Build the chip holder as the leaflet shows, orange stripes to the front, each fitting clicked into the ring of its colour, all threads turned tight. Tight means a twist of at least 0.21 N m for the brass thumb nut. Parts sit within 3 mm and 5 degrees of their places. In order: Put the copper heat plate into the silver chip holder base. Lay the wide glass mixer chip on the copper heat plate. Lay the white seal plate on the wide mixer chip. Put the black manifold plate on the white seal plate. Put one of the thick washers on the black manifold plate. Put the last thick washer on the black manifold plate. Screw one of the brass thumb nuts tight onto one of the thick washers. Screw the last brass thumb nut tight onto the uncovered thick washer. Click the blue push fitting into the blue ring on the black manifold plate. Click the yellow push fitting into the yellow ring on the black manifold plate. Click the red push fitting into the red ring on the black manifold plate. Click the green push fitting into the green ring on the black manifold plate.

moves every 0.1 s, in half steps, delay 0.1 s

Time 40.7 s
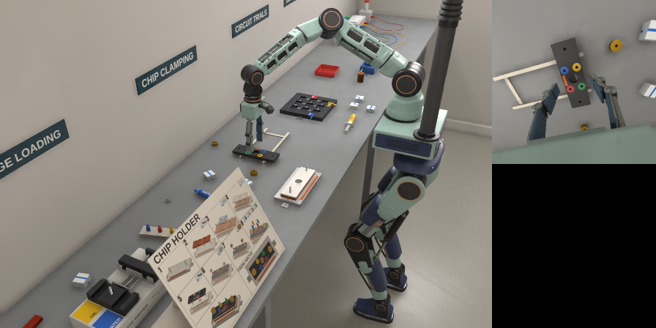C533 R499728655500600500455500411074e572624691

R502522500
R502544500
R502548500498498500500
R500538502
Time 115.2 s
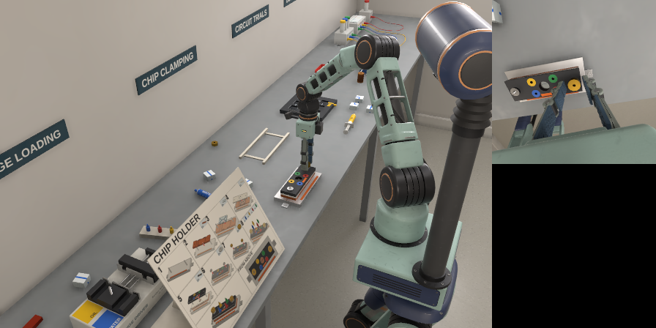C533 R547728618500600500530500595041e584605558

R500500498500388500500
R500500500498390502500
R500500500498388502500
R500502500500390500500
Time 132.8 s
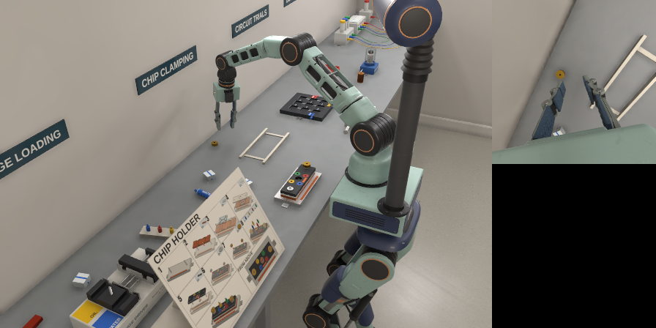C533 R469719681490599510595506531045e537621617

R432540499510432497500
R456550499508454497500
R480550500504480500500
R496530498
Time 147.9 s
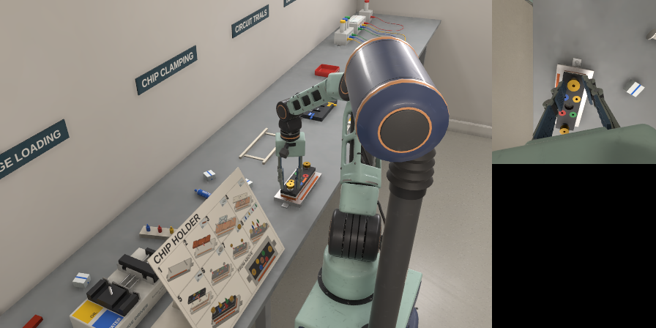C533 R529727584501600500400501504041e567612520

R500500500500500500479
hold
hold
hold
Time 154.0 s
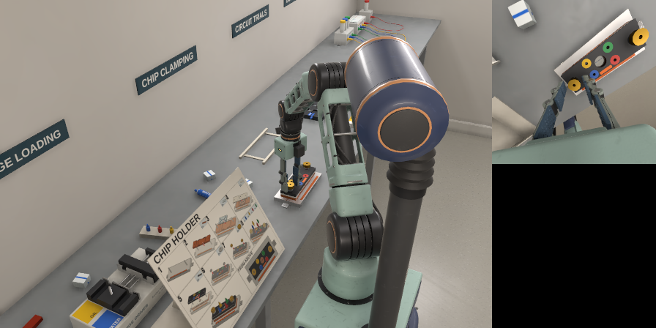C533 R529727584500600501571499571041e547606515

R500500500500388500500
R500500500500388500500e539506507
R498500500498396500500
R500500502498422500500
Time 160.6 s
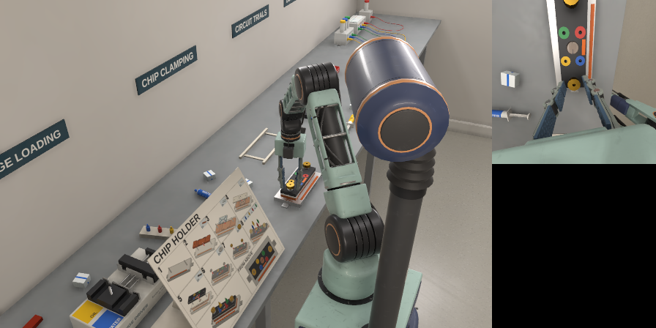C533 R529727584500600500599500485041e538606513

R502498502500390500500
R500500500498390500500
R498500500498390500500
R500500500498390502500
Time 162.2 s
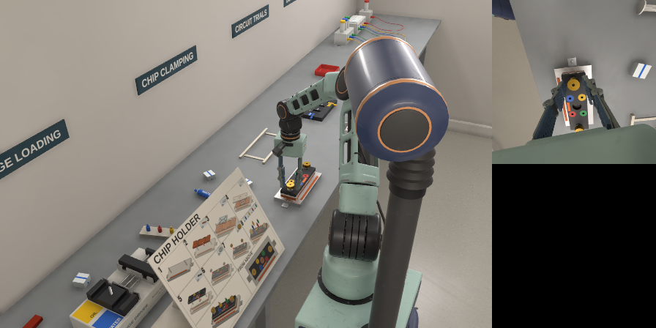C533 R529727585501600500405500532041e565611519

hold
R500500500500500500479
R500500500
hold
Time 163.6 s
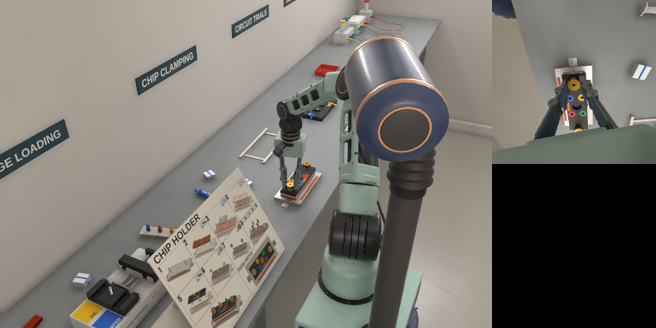C533 R529727584501600500405501532026e565611519

R500500500500594500500
R500500500502610500500
R500500498502610498500
R500500498502610498500
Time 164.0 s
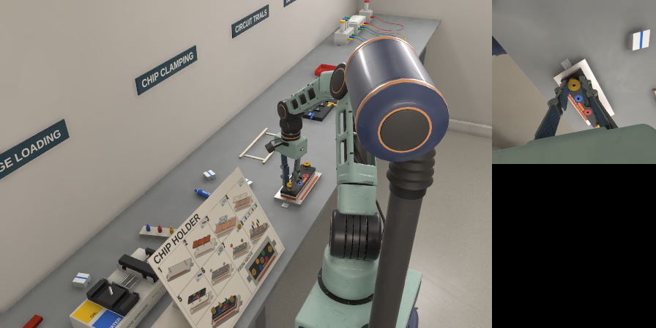C533 R529727584500600500436500577026e560609518

R500500498500610500500
R500500498500610500500
R500500498500610500500e471496494
R500500498500610498500
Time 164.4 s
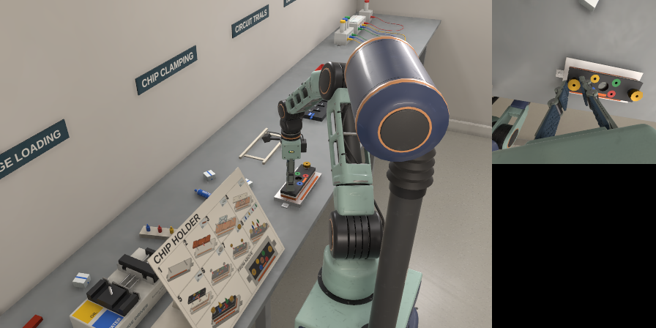C533 R529727584500600500513500599026e552607516

R500500498500612498500
R500500498502612498500
R500500498502612498500
R500500498500610498500
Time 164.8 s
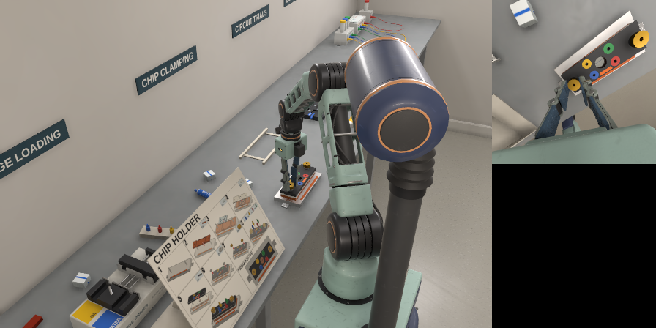C533 R529727585500600500582500557026e546606515

R500500498500608498500
R500500498500612498500
R500500498500612498500e471502494
R500500498500610498500
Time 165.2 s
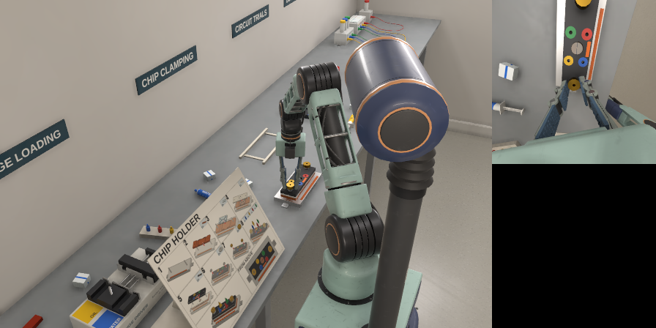C533 R529727585500600500597500477026e538606513

R500500498500610498500
R500500498500612498500
R500500498500612498500
R500500498500612498500
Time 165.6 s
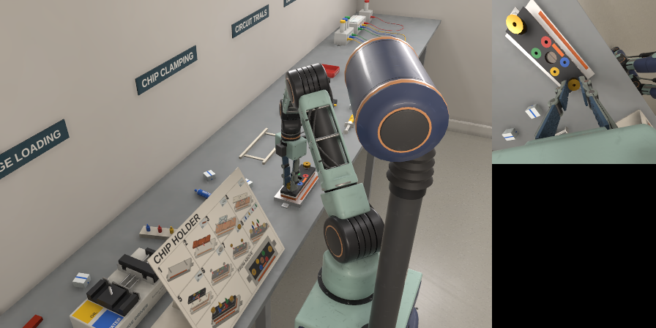C533 R529727585500600500549500413026e532607512

R500500498500610498500
R500500498502612498500
R500500498502612498500
R500500498500610498500
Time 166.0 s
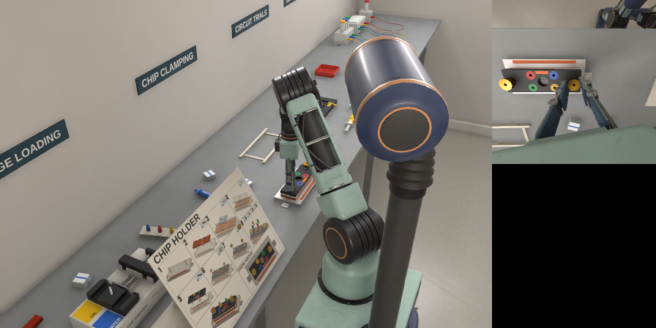C533 R529727585500600500468500405026e524609511

R500500498500602498500
R500500498500574498500
R500500498502538500515
R500500498500514500500
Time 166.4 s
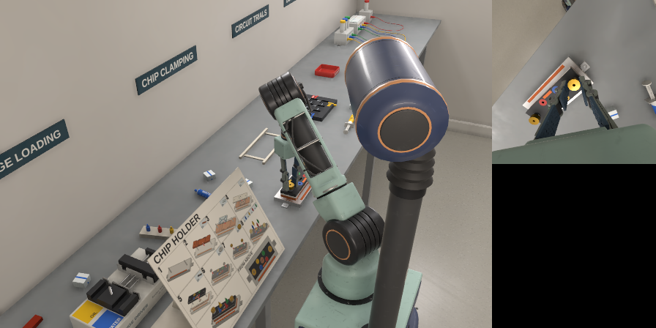C533 R529727585500600500414500450026e517612510

R500500500500504498500
hold
R500500500500492500500
R502500500500454500500
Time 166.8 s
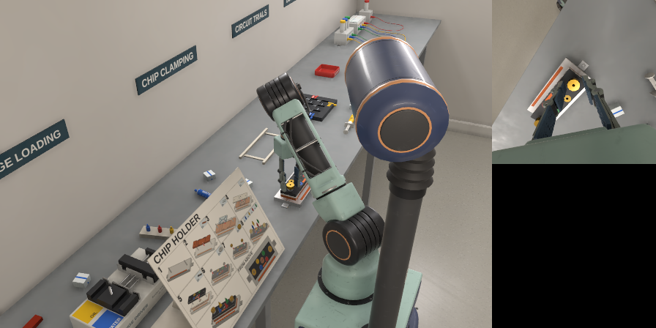C533 R529727584501600500410501456041e516612510

R502500500500412500500
R500498500498392500500e541482506
R500498500498390502500
R500500500498390502500
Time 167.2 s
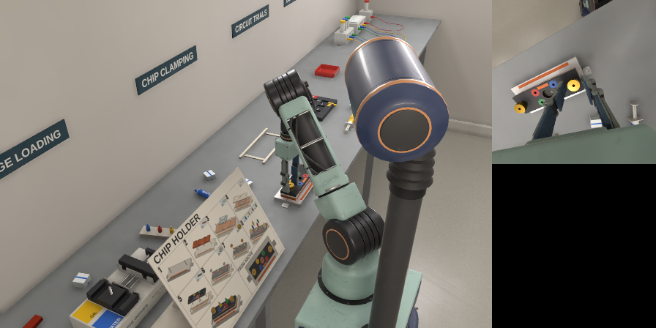C533 R529727584501600500446501416041e522610511

R500500500500390500500
R498500500500388500500
R500500500498388502500
R500500500498390502500
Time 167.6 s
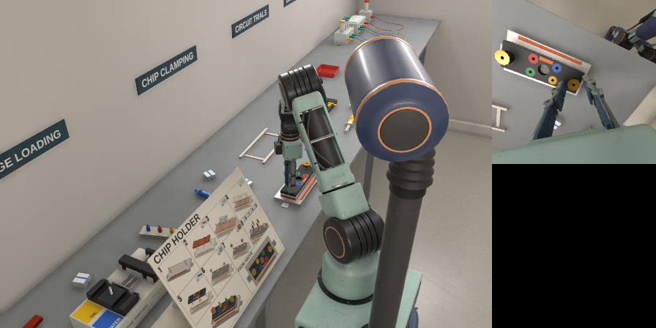C533 R529727584501600501527500404041e529607512

R500500500500390500500
R500500500500390500500
R500500500498388500500
R502500502498390500500
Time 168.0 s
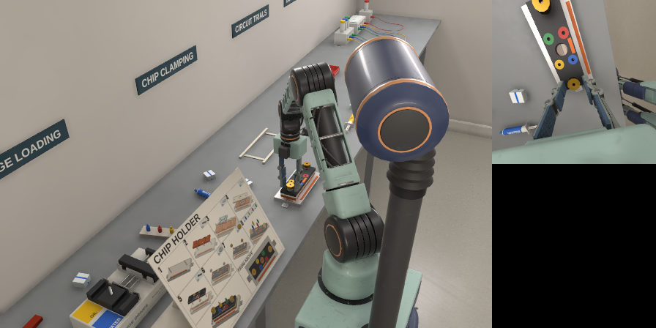C533 R529727584501600501584500446041e536606513

R500500500498390502500
R500498500498388502500
R500498500500388500500
R500500500500390500500
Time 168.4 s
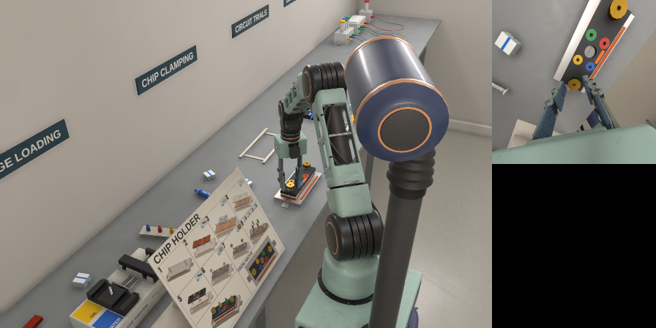C533 R529727584500600500593500536041e543606515

R500502500498390500500
R500502500498390500500e541506508
R500500500498390502500
R500498500498390502500
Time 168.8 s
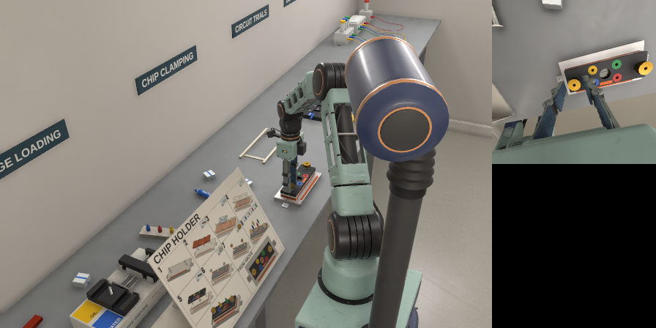C533 R529727584501600500536499593041e551607516

R500500500500388500500
R500502500500388500500
R500500500500388500500
R500500502498390500500
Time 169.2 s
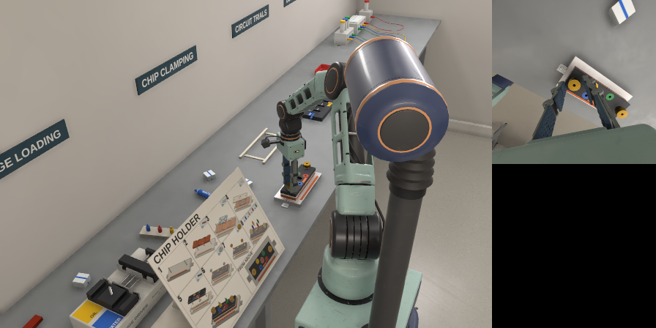C533 R529727584501600500455500589041e558608518

R500500500498396500500
R500500500500428502500
R500500498500464502500
R500500498500486500500
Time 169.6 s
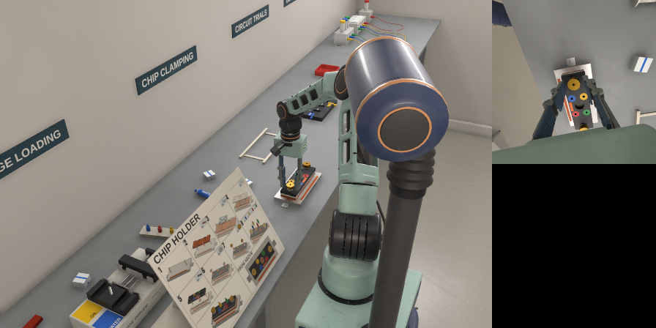C533 R529727584500600500407500538041e564610519

hold
hold
R500500500500500500478
hold
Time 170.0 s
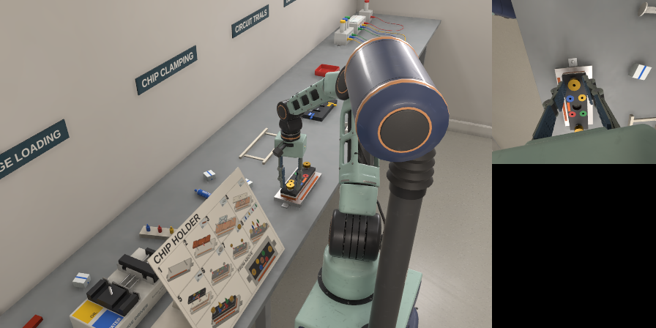C533 R529727584501600500405500532041e565610519

hold
hold
hold
hold
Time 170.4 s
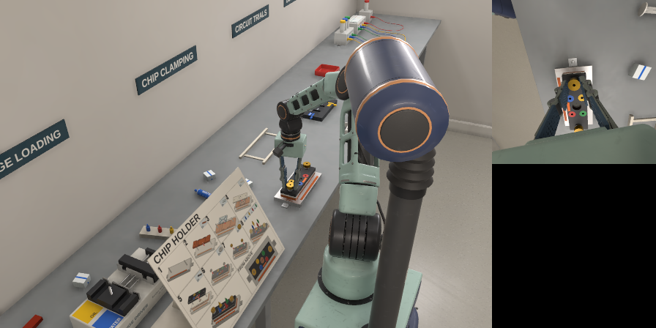C533 R529727584501600500405500532027e565610519

hold
R500500500500500500504
hold
hold
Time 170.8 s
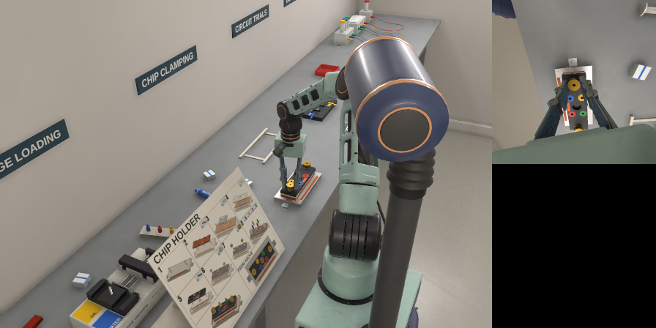C533 R529727584501600500405500532026e565610519

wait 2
R500500500500548500500
R500500500500594500500
R500500500500610500500
R500500500502612500500
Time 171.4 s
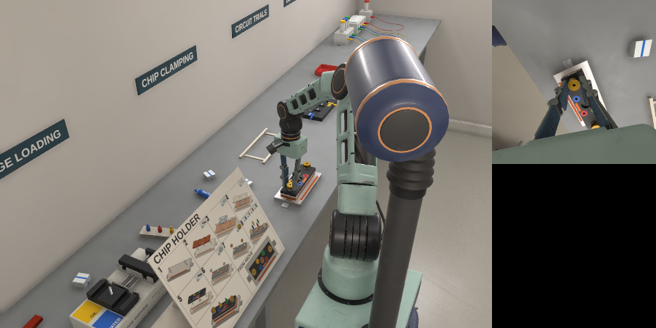C533 R529727584500600500428500570026e562609518

R500500500502610498500
R500500500500610498500e471494494
R500500500500612498500
R500500498500610500500
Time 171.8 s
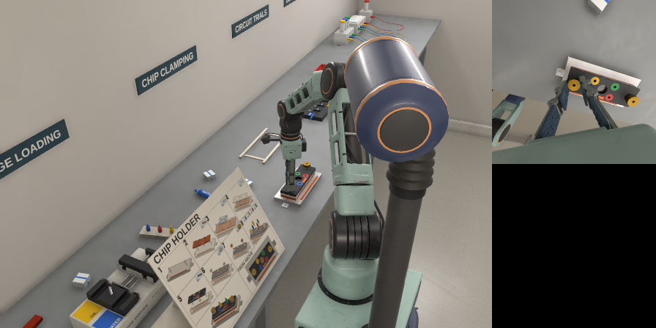C533 R529727584500600500493500600026e555607517

R500500498502610500500
R500500498502612498500
R500500498500610498500
R500500498500610498500
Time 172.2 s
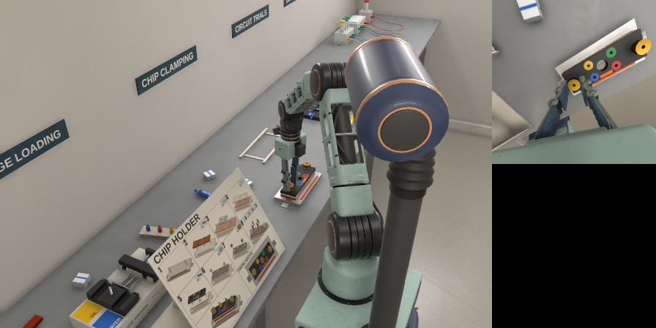C533 R529727585500600501577500564026e547606515

R500500498500610498500
R500500498500610498500
R500500498500610498500
R500500496500612498500
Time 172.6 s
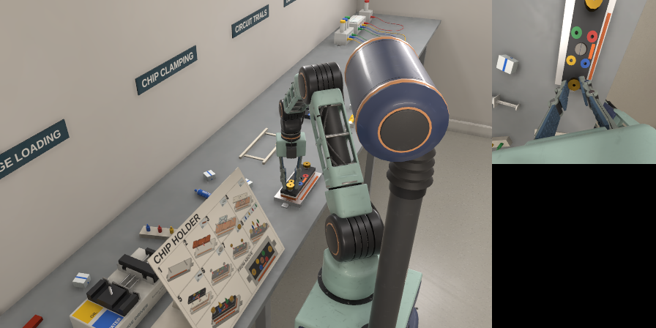C533 R529727585500600500600500498026e540606514

R500500496500610498500
R500500496500610498500e471504494
R498500496500610498500
R498500498500610498500
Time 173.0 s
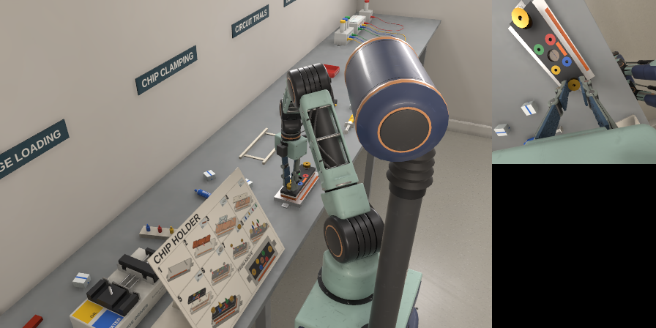C533 R529727585500600500558500418026e533607513

R498500498500612500500
R498500498502612500500
R498500498502610498500
R498500498500610498500
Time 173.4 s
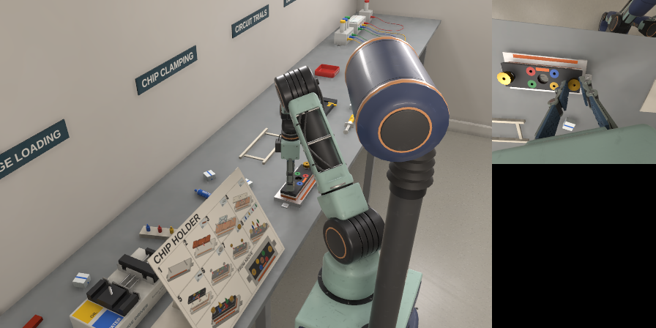C533 R529727585500600500478500403026e526608511

R498500498500610498500
R500500498502604498500
R500500498502572500500
R500500498500538500515
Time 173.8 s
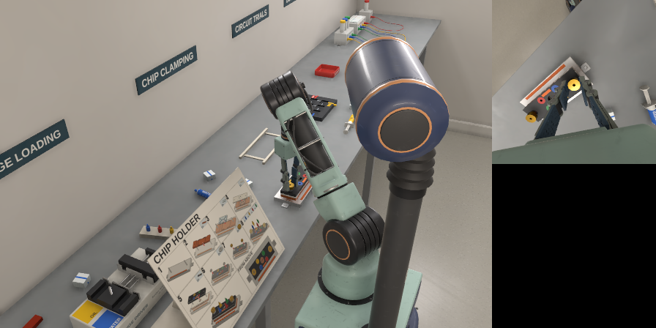C533 R529727585500600501416501446026e518611510

R500500498498514498500
R500500500500504498500
hold
R500500500500492500500
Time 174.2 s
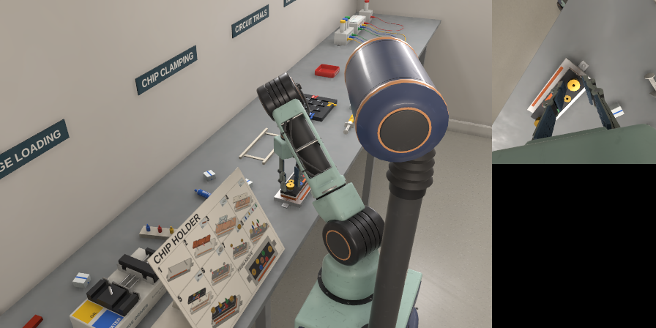C533 R529727584501600500410501456041e516612510

R500500500500454500500
R500500500498412502500
R500500500498392502500
R500500502500388500500
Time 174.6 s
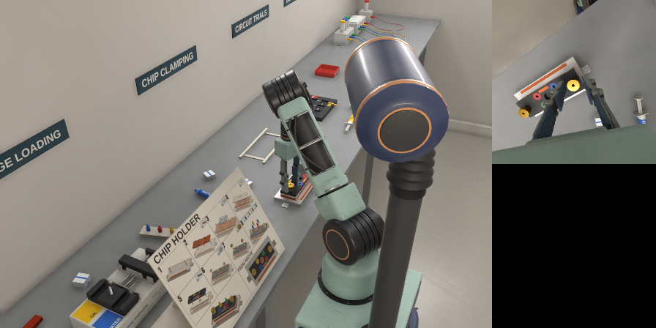C533 R529727584500600500438500422041e519611510

R500500500500388500500
R500498500498390500500e541486506
R502500500498388500500
R500500500498388502500
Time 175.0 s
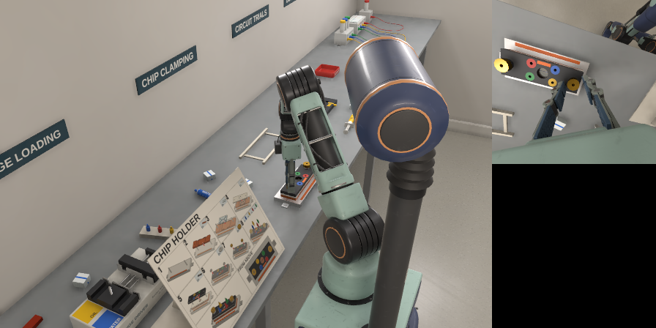C533 R529727584501600500517500401041e527608512

R500500498498390502500
R500500500500390502500
R500500500500390500500
R500500502500390500500
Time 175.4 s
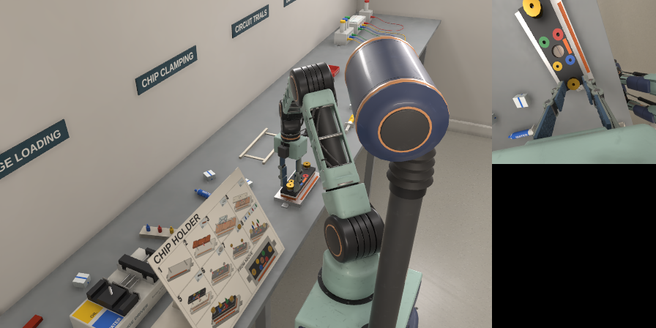C533 R529727584501600500584500446041e535606513

R500500502498390500500
R500500500498390500500
R500500500498390500500
R500498500498390502500
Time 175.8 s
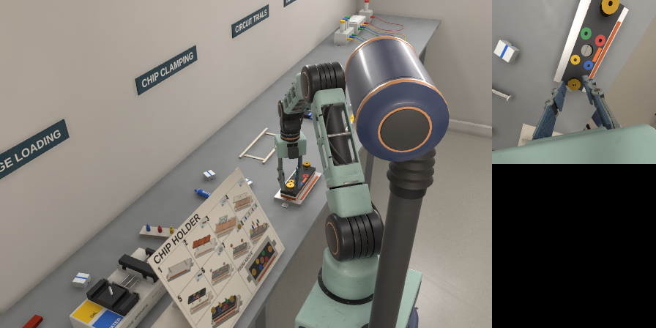C533 R529727584501600500597499526041e541606514

R500500500498388502500
R500500500500390500500
R500500500500388500500
R500500500498390500500
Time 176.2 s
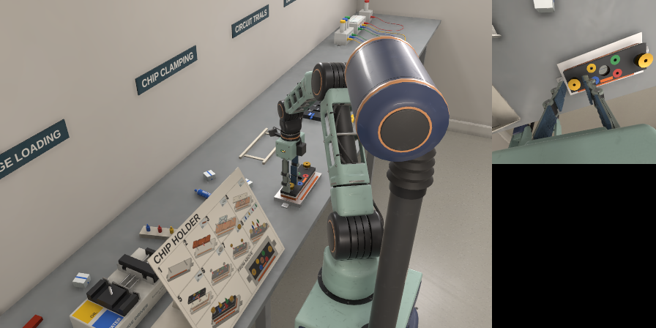C533 R529727584501600500545499589041e548606516

R500500500498390500500e541508508
R500500500500394502500
R502500500500422502500
R500500500500454500500
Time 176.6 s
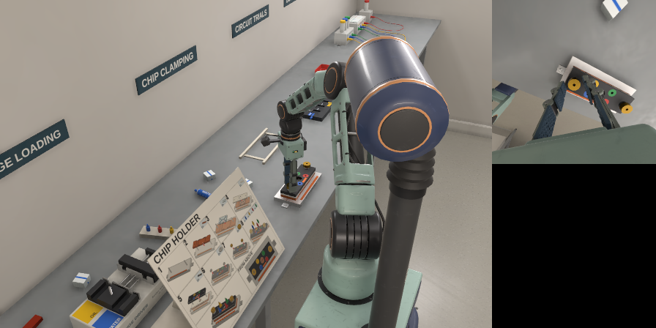C533 R529727584500600501469500595041e557608517

R498500500500478500500
hold
hold
R500500500500502500478
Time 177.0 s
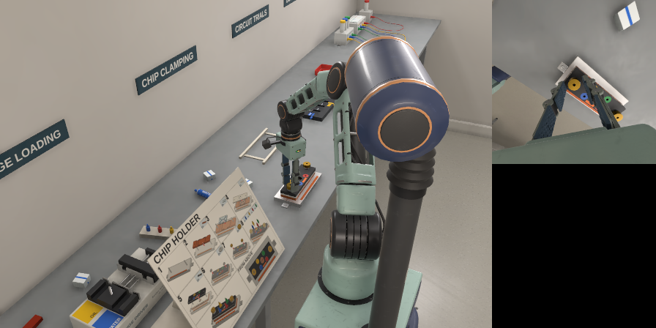C533 R529727584500600501455500589041e559608517

hold
hold
hold
hold
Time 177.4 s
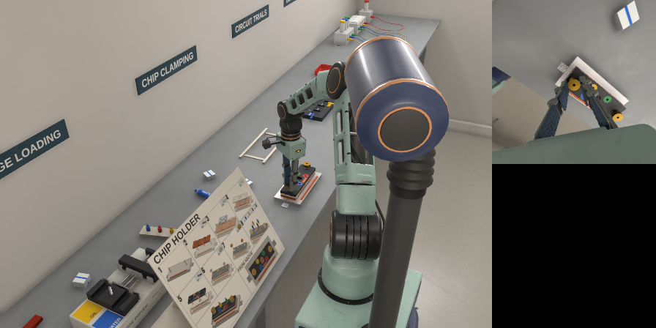C533 R529727584500600501456500590027e558608517

hold
hold
R500500500500500500504
hold
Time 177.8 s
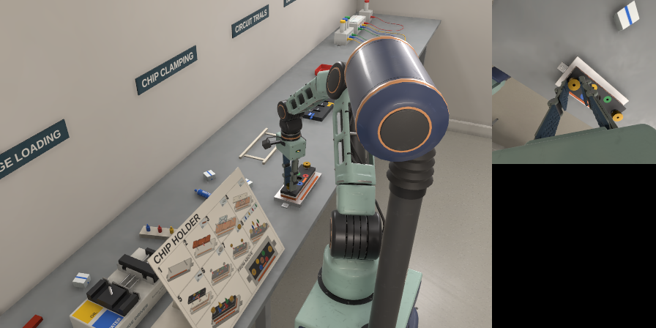C533 R529727584500600501456500590026e558608517

hold
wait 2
R500500500500546500500
R500500500500592500500
R500500498500608498500
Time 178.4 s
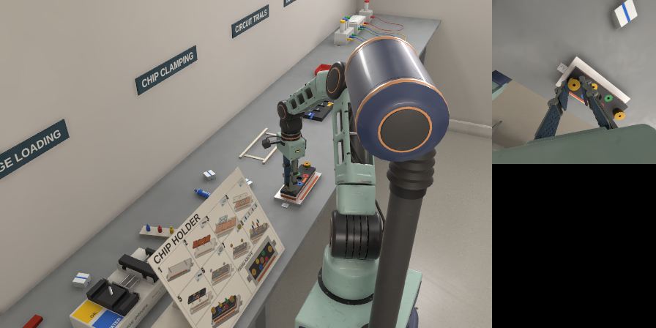C533 R529727584500600500468500595026e557608517

R500500498500612498500
R500500498500610498500
R500500498500612500500
R500500498500612498500
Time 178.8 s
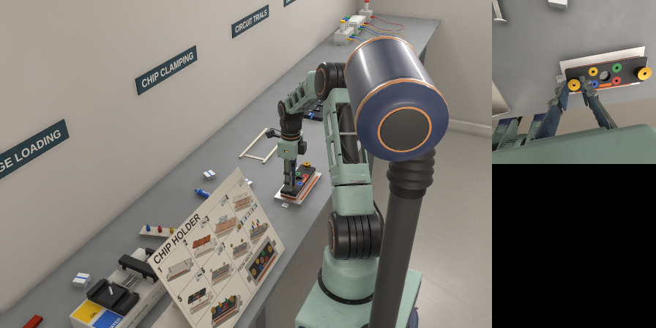C533 R529727585500600500548500588026e550606516

R500500498500610498500
R500500498502610498500
R500500498502610498500
R500500498500610498500
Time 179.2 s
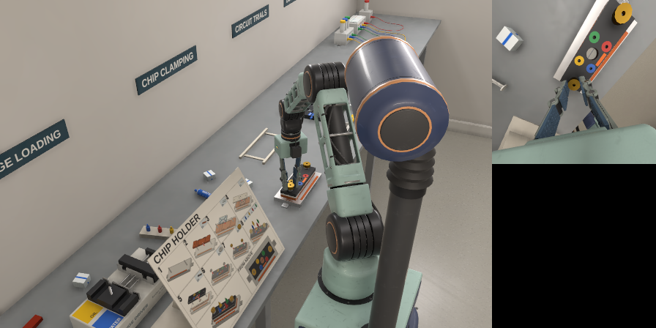C533 R529727585500600500597500523026e542606514

R500500498500612498500
R500500498500610498500e473502494
R500500498500610498500
R500500498500610500500
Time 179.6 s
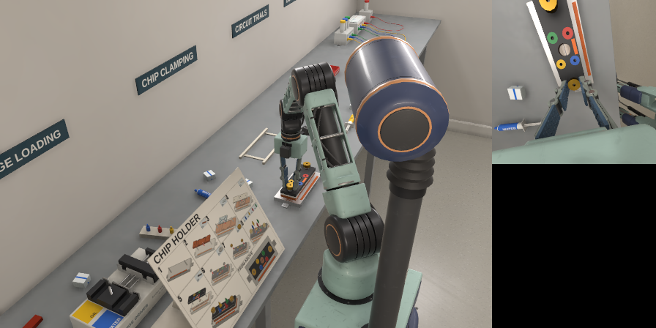C533 R529727585500600500582500443026e535606513

R500500498500610500500
R498500498500612498500
R498500498500612498500
R498500498500610498500
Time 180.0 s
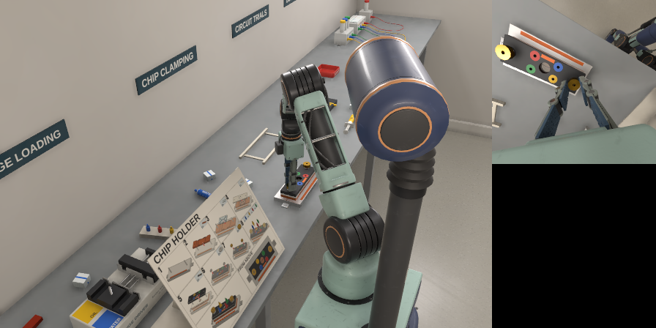C533 R529727585500600500513500401026e528608512

R500500498502612498500
R500500498502612498500
R500500498500608500500
R500500498500580500500
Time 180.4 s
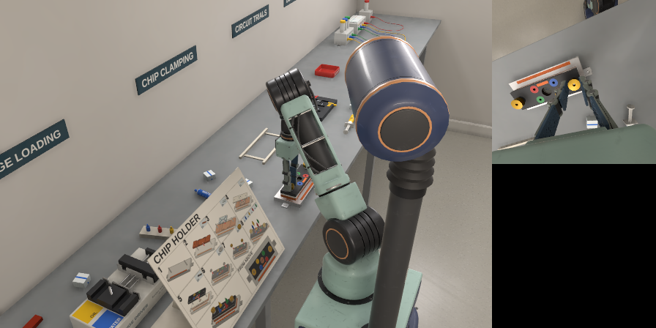C533 R529727585501600501436501423028e520610510

R500500498500546500500
R498500498500522500500
hold
hold
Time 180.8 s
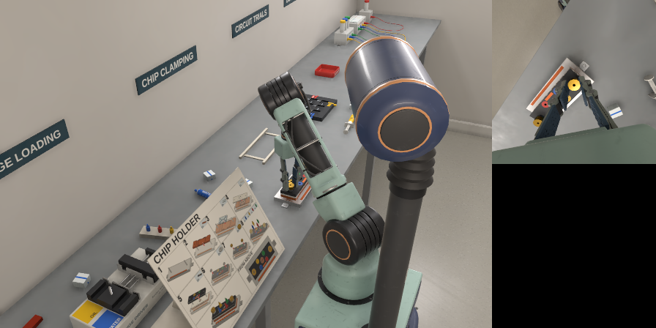C533 R529727584500600500411500454026e517612510

R498500500500502500516
hold
hold
hold
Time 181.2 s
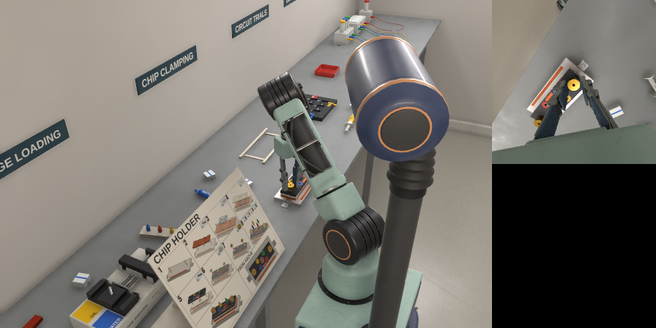C533 R529727584500600500411500455034e517612510

R502500500
hold
hold
hold
R500500500500454500500
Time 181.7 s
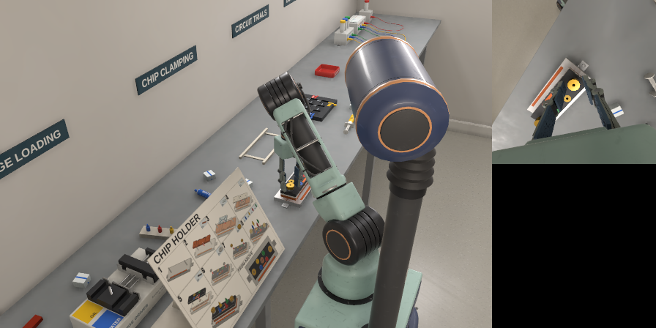C533 R529727584500600500410500455042e517612510

R500500500500408500500
R502500500498396500500
R500500500498406500500
R498500500500442500500
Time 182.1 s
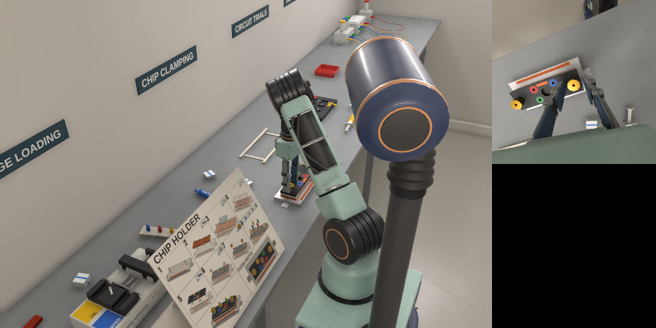C533 R529727584501600500452500412042e521610511

hold
hold
hold
R502500502500500500478
hold
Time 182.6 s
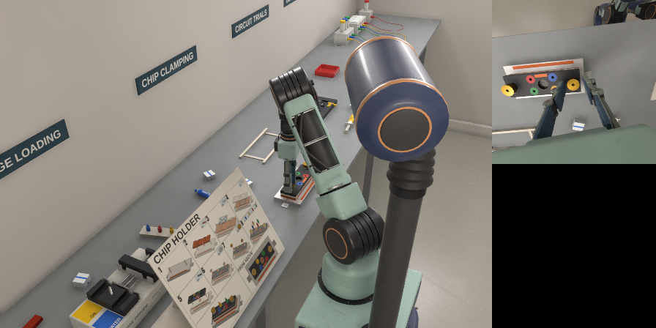C533 R529727584501600500468501405042e523609511

R500500500
hold
hold
hold
